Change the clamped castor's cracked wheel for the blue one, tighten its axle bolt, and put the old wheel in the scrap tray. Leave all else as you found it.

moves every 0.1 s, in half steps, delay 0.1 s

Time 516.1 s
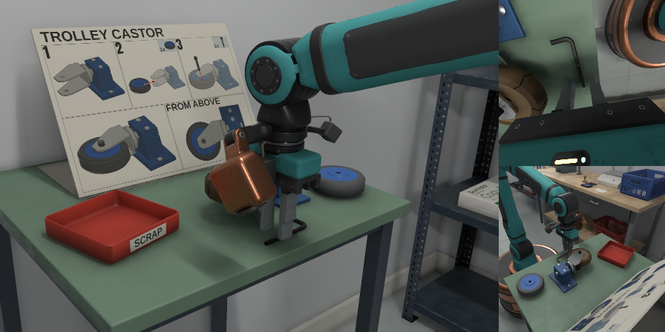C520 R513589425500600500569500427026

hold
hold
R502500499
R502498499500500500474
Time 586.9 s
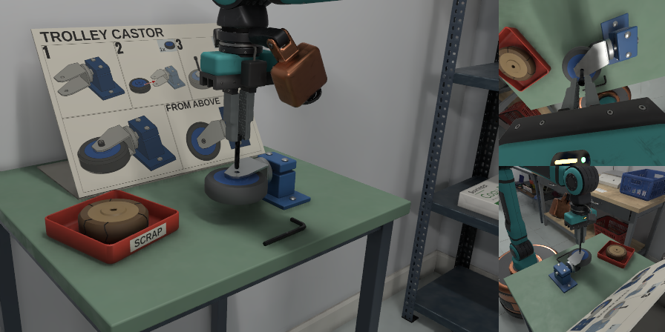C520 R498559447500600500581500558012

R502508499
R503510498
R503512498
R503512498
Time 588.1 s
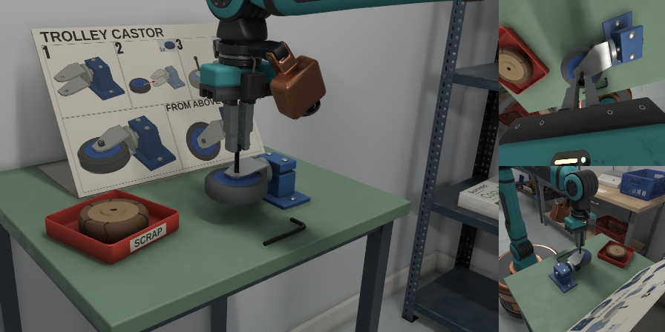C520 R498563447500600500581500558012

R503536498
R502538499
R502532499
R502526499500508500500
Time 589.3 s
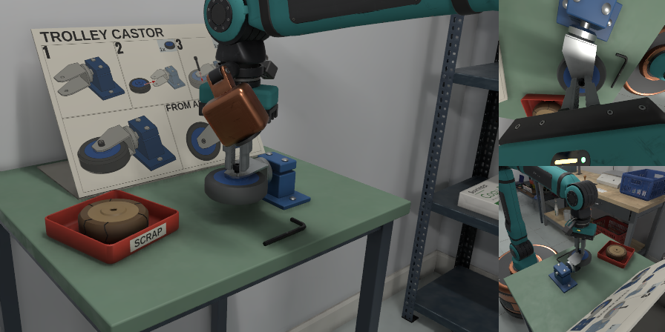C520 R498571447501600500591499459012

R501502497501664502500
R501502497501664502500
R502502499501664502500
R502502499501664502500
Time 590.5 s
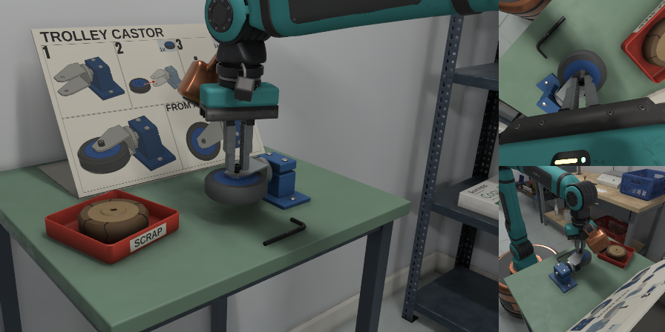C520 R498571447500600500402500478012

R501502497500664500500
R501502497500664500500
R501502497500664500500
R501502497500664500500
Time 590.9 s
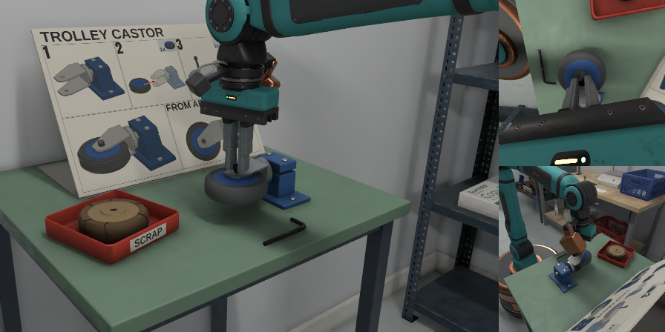C520 R498571447500600500425500566012

R501502497500664500500
R501502497500664500500
R501502497498664501500
R501502497498658501500
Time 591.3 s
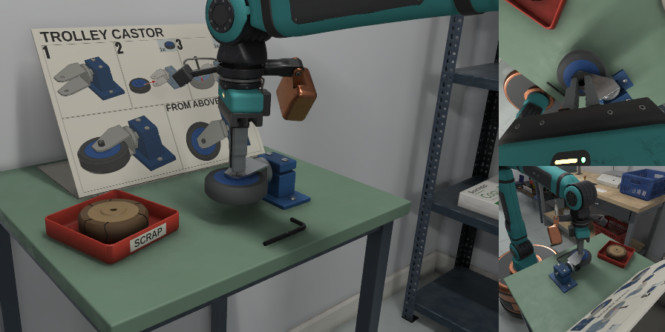C520 R498571447500600501488499599012

R501502497498618501500
R501502497497572499500
hold
hold
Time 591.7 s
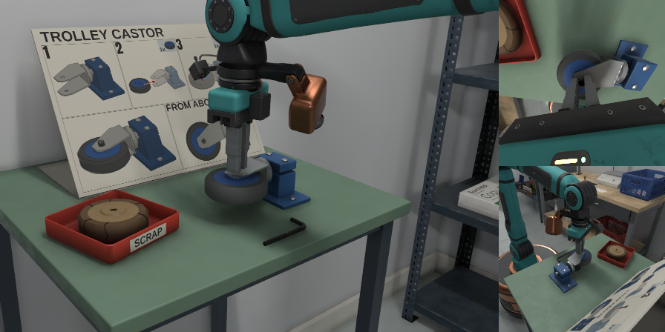C520 R498571447500600500547500588012

hold
R501500497500502500500
hold
hold
R502498499
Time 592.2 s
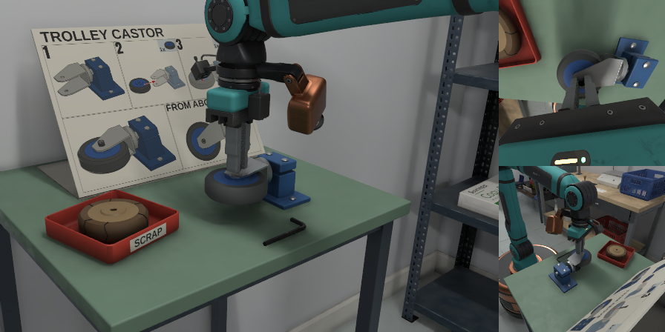C520 R498571447500600500549500587012

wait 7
R502498499500492500510
R502498499500456500508
R501500497500412500500
R502500496501374502500
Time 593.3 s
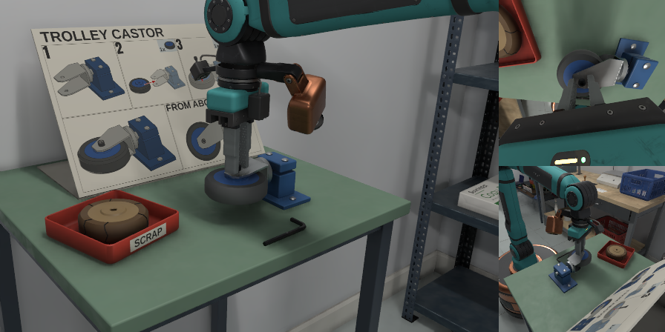C520 R498571447500600500541500591020

R502500496499352503500
R503498498498344501500
R502496499500340500500
R502496499500338500500
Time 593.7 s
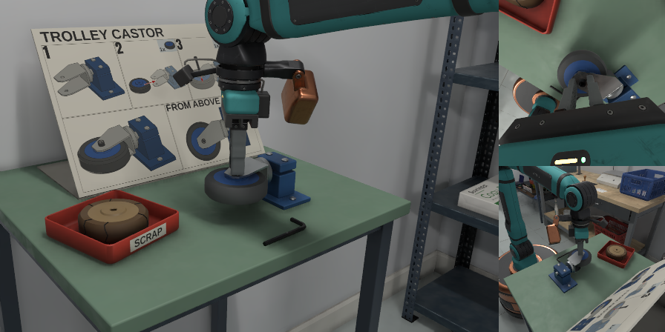C520 R498572447500600500479500598020

R502496499501336502500
R503496498501336502500
R503498498501336502500
R503498498501338502500
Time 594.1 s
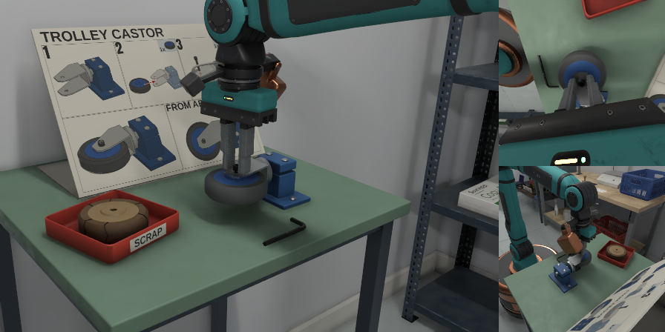C520 R498571447500600500409500541020

R502498499500338500500
R503496501500338500500
R503496501500336500500
R503496501500336500500
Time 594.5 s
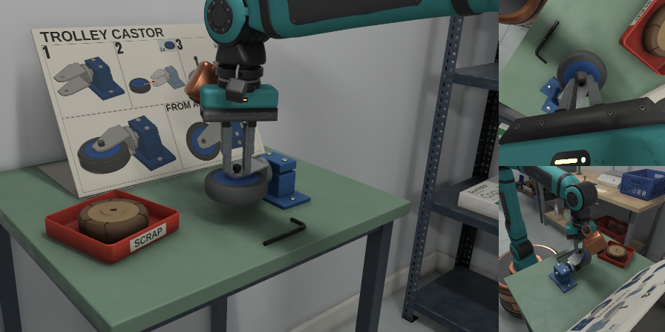C520 R498571447501600500408500460020

R503496498498336501500
R502498499498338501500
R502498499498338501500
R502498499500338500500
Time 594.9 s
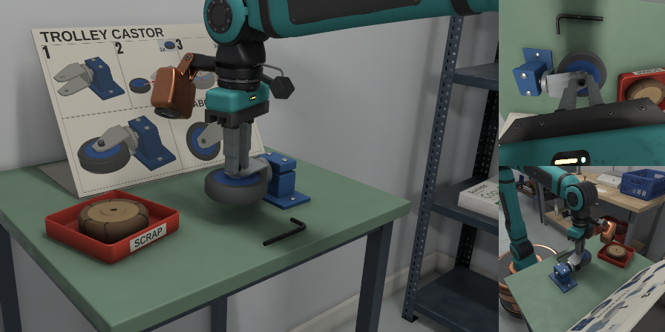C520 R498571447501600500459500409020

R502496499500336500500
R503496498500336500500
R502496499500336500500
R502498499498338501500
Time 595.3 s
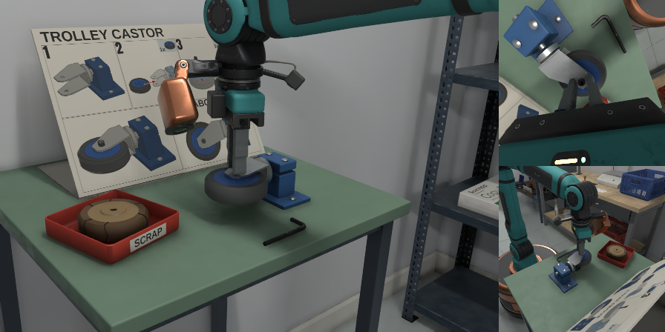C520 R498571447500600500549500413020

R502498499500338500500
R502498499500338500500
R503496498500338500500
R503496498500336500500
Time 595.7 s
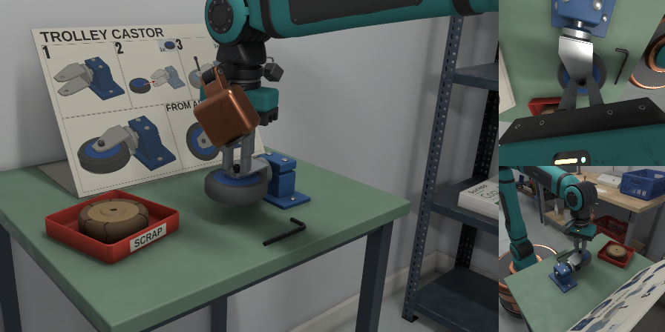C520 R498571447500600500597500478020

R502496499500342500500
R502496499500378500500
hold
hold
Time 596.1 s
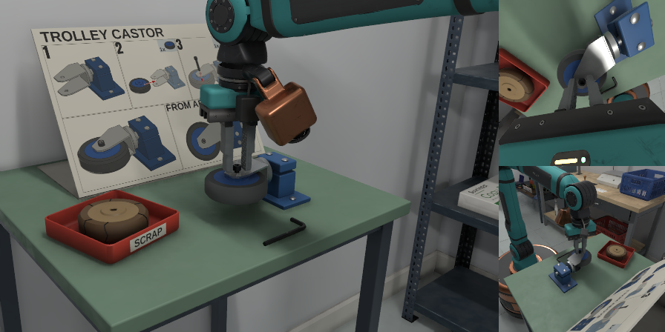C520 R498571447499600500589501546020

R502498499502488499480
hold
R502498499500498500500
hold
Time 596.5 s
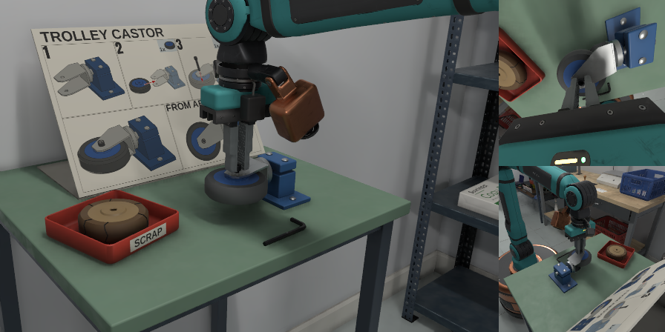C520 R498571447500600500581500558012

R502498499500506500500
R502498499500542500500
R502498499500588500500
R502498499500628500500
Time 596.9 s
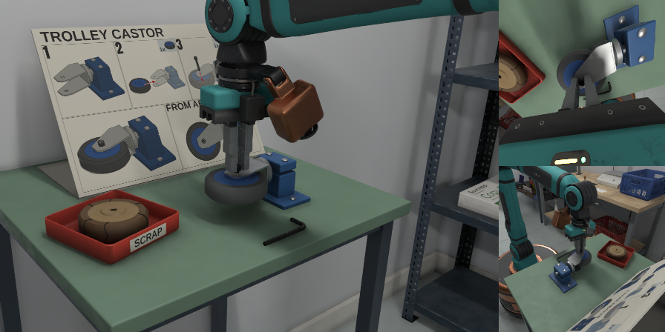C520 R498571447500600500589500546012

R502498499500650500500
R502498499500658500500
R502498499501662502500
R502498499501662502500
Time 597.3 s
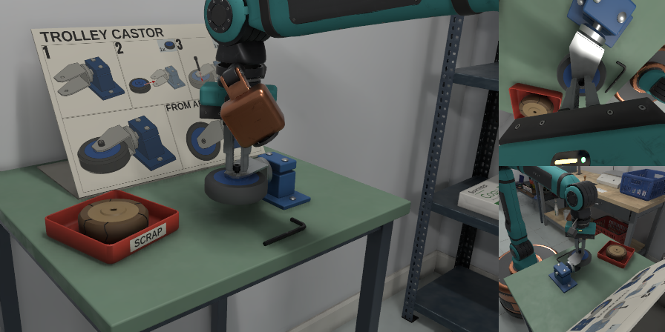C520 R498571447501600500598499480012

R502498499501660502500
R502498499501634502500
R502498499501604502500
R502498499501576502500
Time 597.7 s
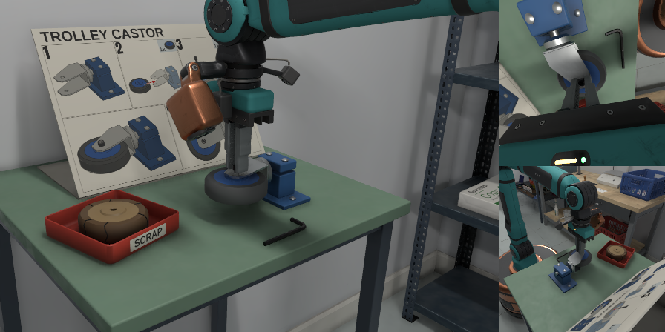C520 R498571447501600500556500417012

R502498499501562502500
R502498499500556500500
R502498499500556500500
R502498499500578500500
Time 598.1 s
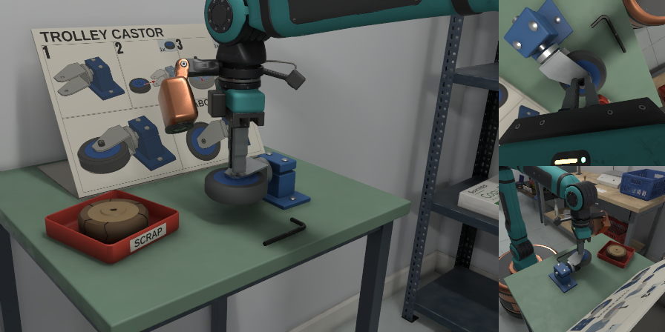C520 R498571447501600500522500402012

R502498499500608500500
R502498499500636500500
R502498499500652500500
R502498499503660501500
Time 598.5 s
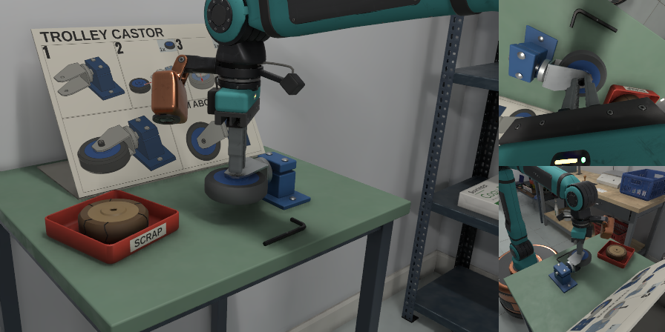C520 R498571447501600499472499404012

R501498497503662501500
R501498497502664499500
R501498497500664500500
R501498497500662500500
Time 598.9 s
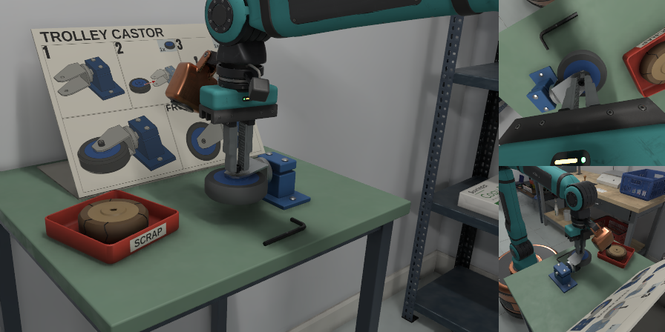C520 R498571447500600499406500465012

R502498499500660500500
R502498499500638500500
R502498499500608500500
R501498497500580500500
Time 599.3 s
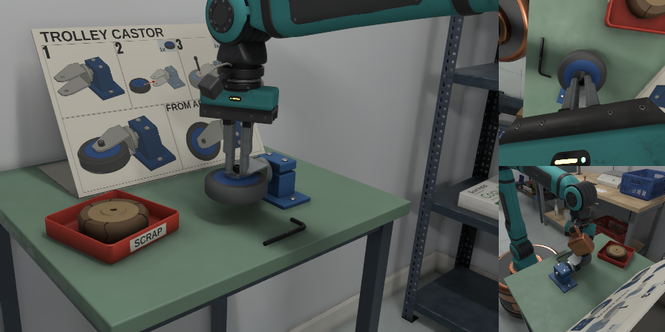C520 R498571447500600500405500532012

R501498497500562500500
R501498497500556500500
R501498497500554500500
R501498497500576500500
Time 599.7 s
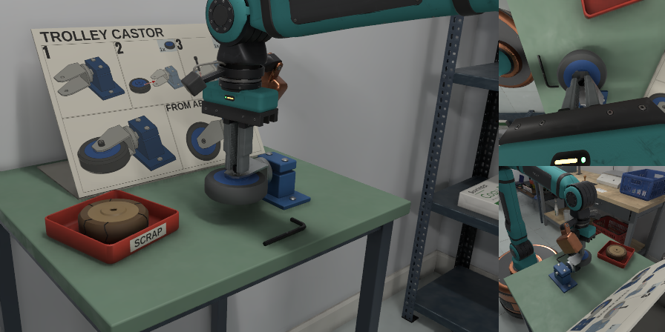C520 R498571447500600500422500563012

R501498497500606500500
R501498497500634500500
R501498497500652500500
R501498497500658500500
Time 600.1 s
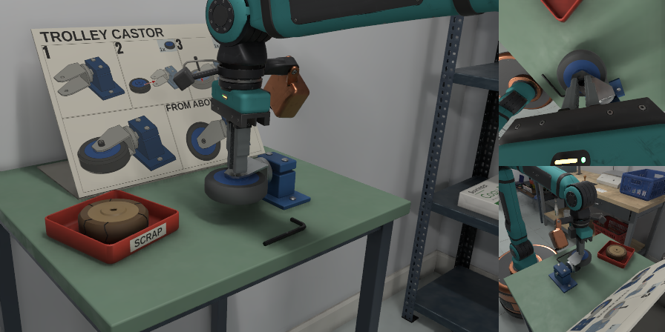C520 R498571447500600500464500593012

R501498497500660500500
R501498497500628500500
R501498497498584501500
hold
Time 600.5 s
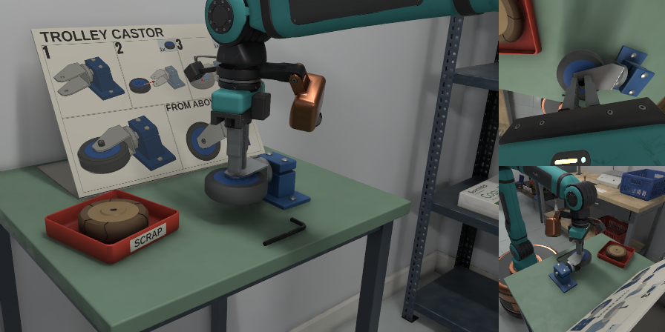C520 R498571447500600501538499592012

hold
hold
hold
R501498497500454500510
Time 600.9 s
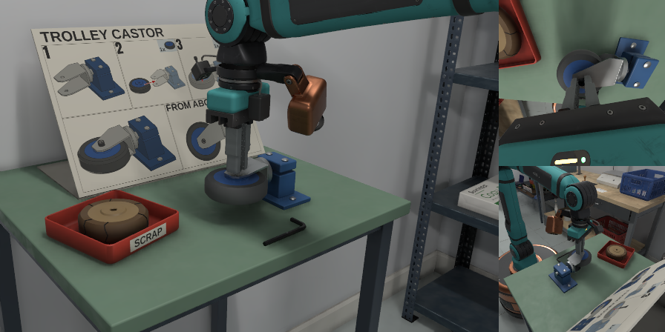C520 R498571447500600500549500587012

R501498497500406500508
R502498499500364500500
R503498501500346500500
R504498500500340500500
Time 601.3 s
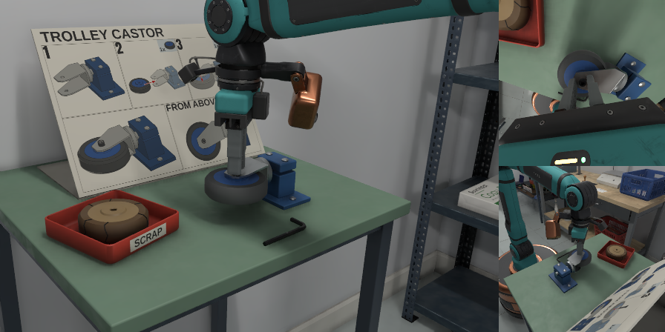C520 R498571447500600500508500600020

R503496498500338500500
R503496498500338500500
R502496499500338500500
R502498499500338500500
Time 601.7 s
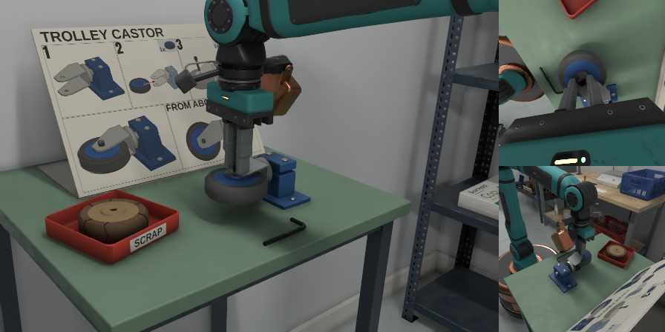C520 R498571447500600500425500566020

R502498499500336500500
R503498498498336501500
R503498498499336503500
R503496498499338503500
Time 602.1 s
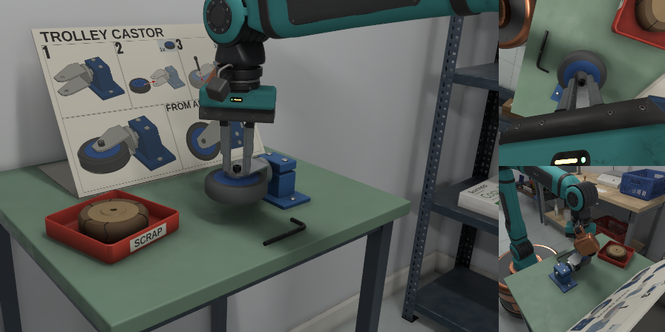C520 R498571447501600500400501498020

R502496499499338503500
R502496499500338500500
R502498499500336500500
R502498499500336500500
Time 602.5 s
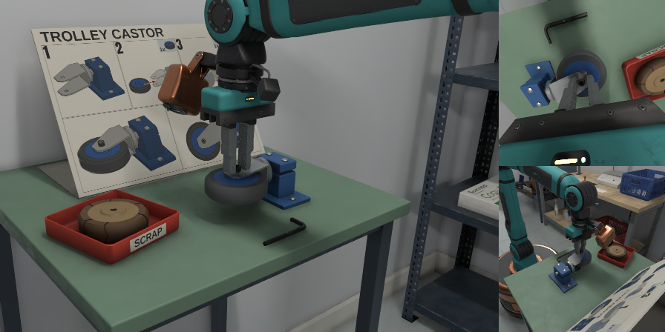C520 R498571447500600500434500425020

R502498499500336500500
R502498499500338500500
R502498499500338500500
R503498501498338501500
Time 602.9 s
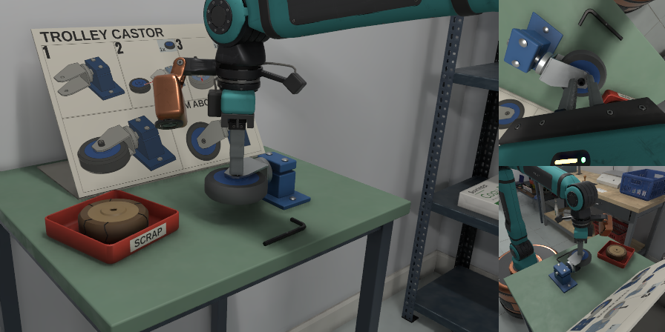C520 R498571447500600501511500401020

R504496500498338501500
R504496500500336500500
R502496499500336500500
R502498499500336500500
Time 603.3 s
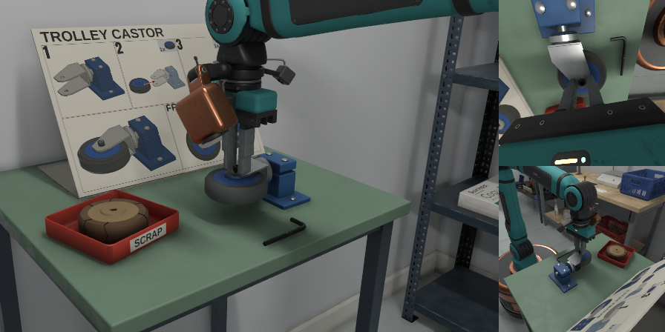C520 R498571447500600500587500451020

R502498499500338500500
R502498499500338500500
R503498498500346500500
R502496499500384500500
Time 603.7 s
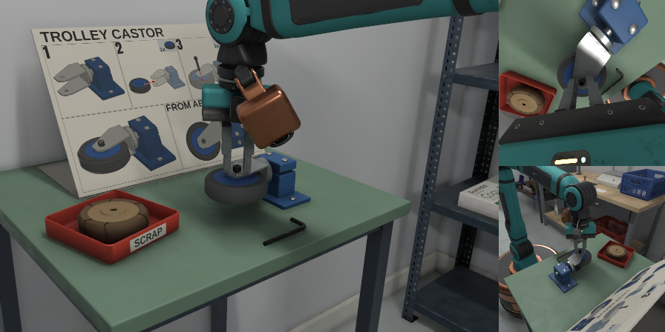C520 R498571447499600500595501531020

R502498499502428499500
hold
R502498499502488499480
hold
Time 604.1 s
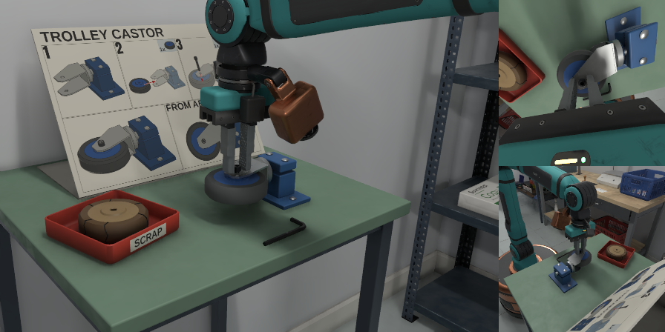C520 R498572447500600500581500559013

hold
hold
R502496496500508500500
R502496496500546500500
R502496496500592500500
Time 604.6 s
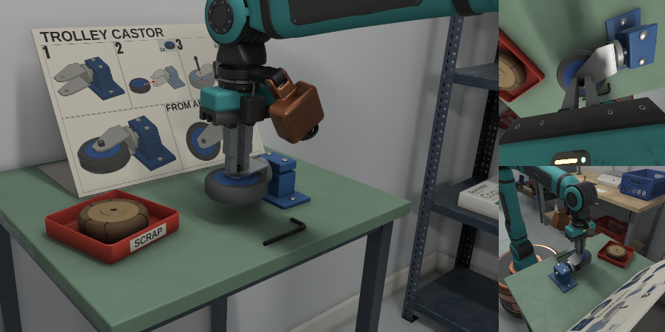C520 R498572447500600500582500558012

R502496496500632500500
R502496496498652501500
R501496497498660501500
R502496499499658503500
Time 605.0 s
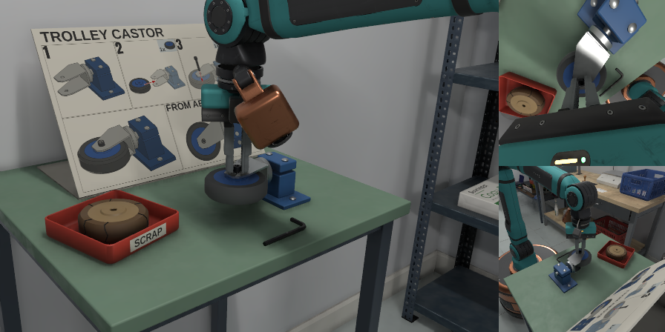C520 R498572447501600501600499499012

R502496499501632502500
R502496499501602502500
R502496499501576502500
R502496499501562502500
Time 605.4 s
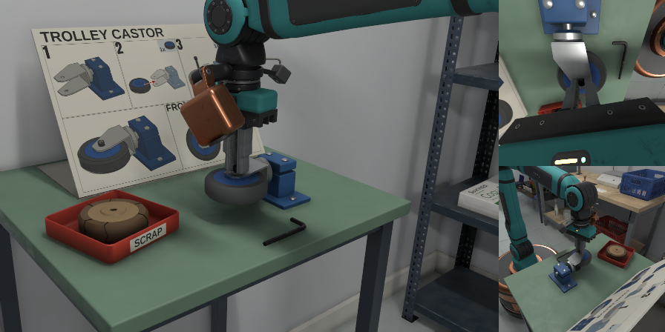C520 R498572447501600500575500434012

R502496499500556500500
R502496499500558500500
R502496499500582500500
R502496499501612502500
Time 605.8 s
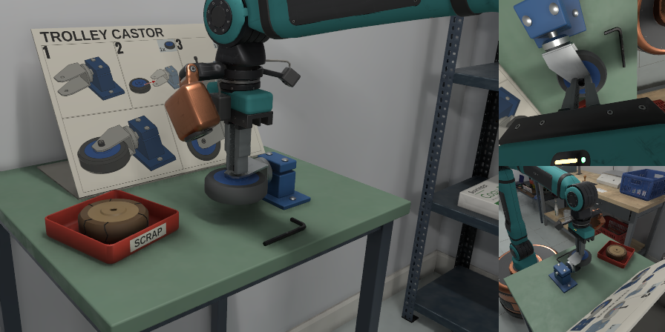C520 R498572447501600500551500414012

R502496499501638502500
R502496499501650502500
R502496499501630502500
R502496499501602502500
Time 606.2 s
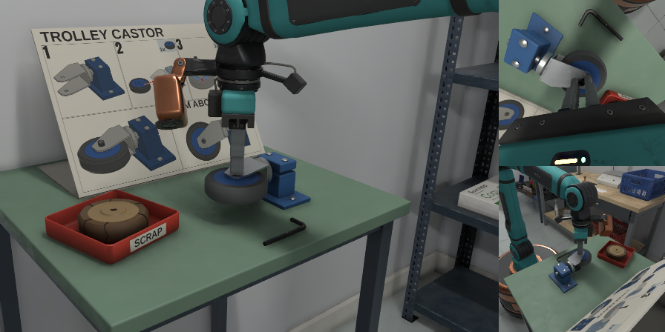C520 R498572447501600500492500400012

R502496499501576502500
R503496498500562500500
R502496496500556500500
R502496496500556500500
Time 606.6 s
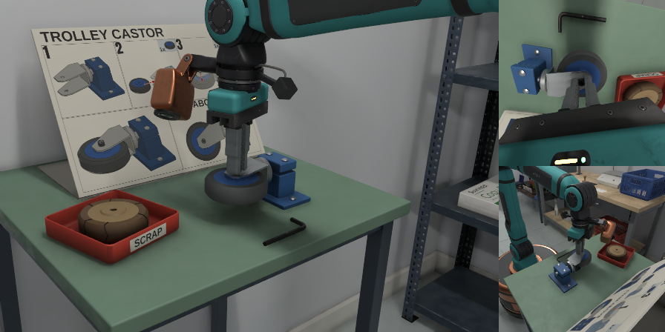C520 R498572447500600500451500413012

R502496496500578500500
R501496497500608500500
R502496499500636500500
R502496499500654500500
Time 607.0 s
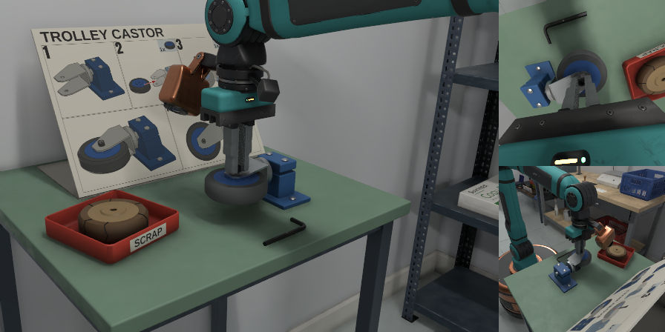C520 R498572447500600500415500448012

R502496499500660500500
R501496497500660500500
R501496497500638500500
R501496497500608500500
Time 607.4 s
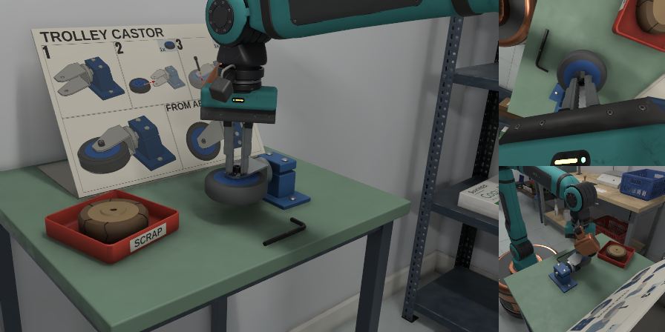C520 R498572447500600500403500525012

R501496497500580500500
R501496497500562500500
R501496497500556500500
R501496497500554500500
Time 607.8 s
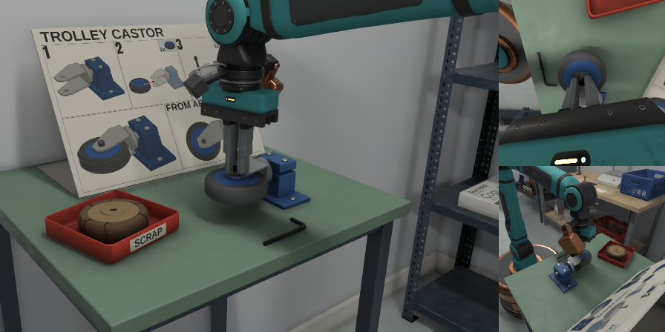C520 R498572447500600500418500557012

R501496497500576500500
R501496497500606500500
R501496497500634500500
R501496497500650500500
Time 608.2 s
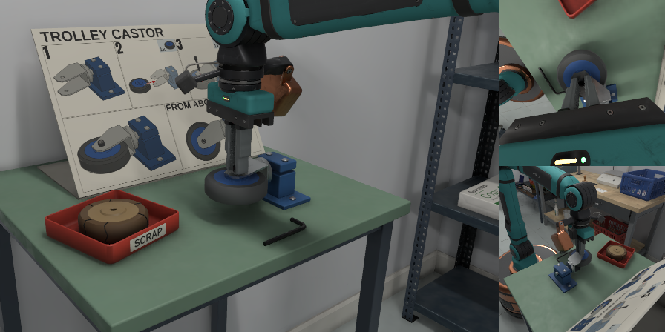C520 R498572447500600500455500589012

R501498497498658501500
R501498497498660501500
R501496497498630501500
R501496497500584500500
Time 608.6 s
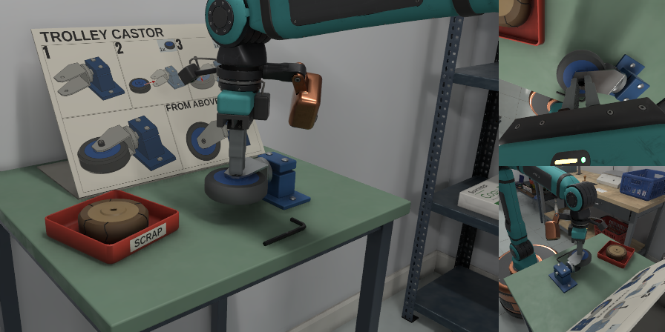C520 R498572447500600500532500595012

hold
R501496497500516500500
hold
hold
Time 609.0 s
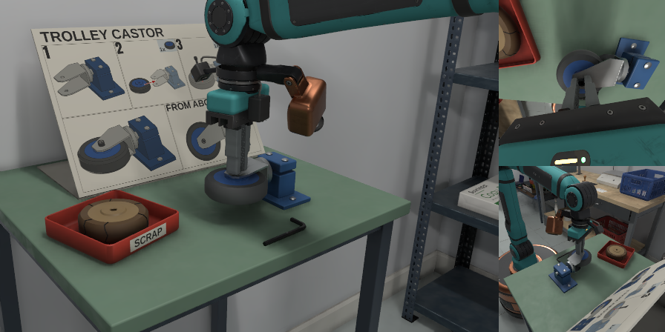C520 R498572447500600500549499587012

hold
R502498499500500500500
hold
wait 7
R502498499498460501510
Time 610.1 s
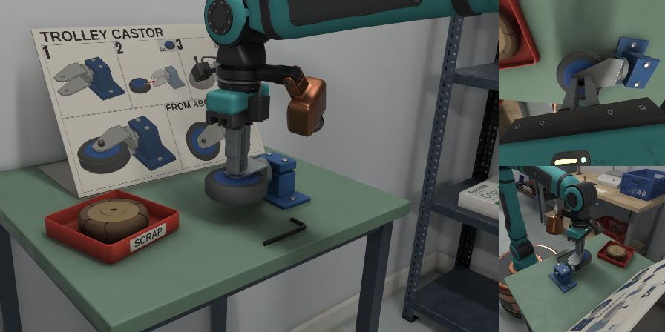C520 R498572447500600500549499587012

R501496497498422501508
R502496499498382501500
R503496498500360500500
R503498498501348502500
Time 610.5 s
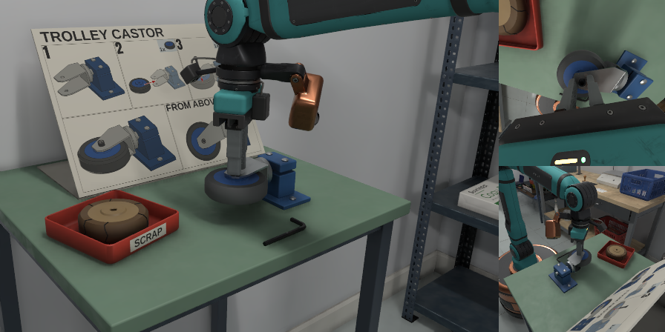C520 R498572447500600500514500599020

R503498498501340502500
R502498499501338502500
R502496499500336500500
R502496499500338500500
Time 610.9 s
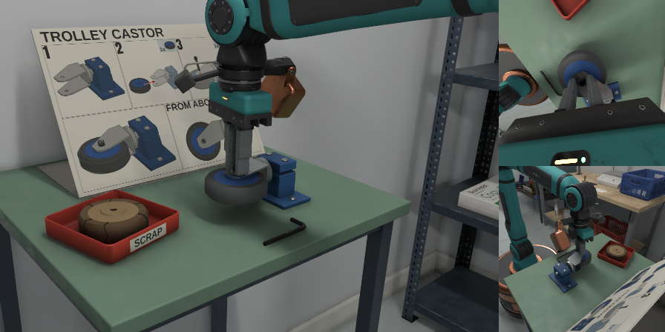C520 R498572447500600500430500572020

R502496499500338500500
R503498498501338502500
R503498498501336502500
R503498498501336502500
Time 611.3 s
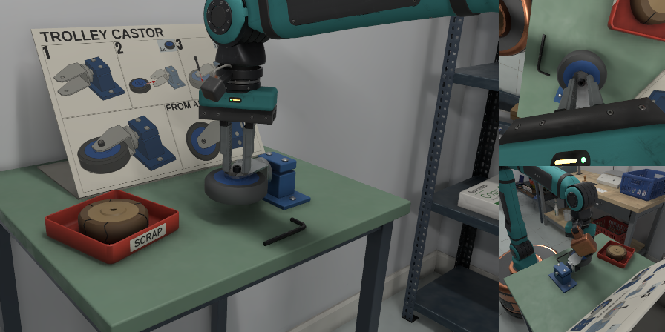C520 R498572447500600500400500497020

R502496499500336500500
R502496499500338500500
R502498499500338500500
R502498499498338501500
